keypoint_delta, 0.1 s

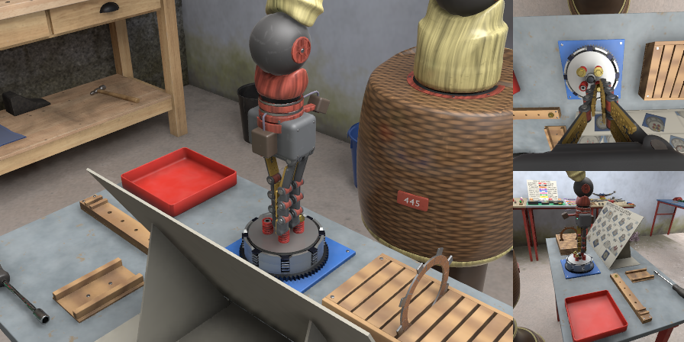R 24 524 790, 0 100 1, 72 0 -69, 6. Camera 620, -2 49 87, 100 3 0

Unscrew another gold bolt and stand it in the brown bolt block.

R500499499498501487500501514
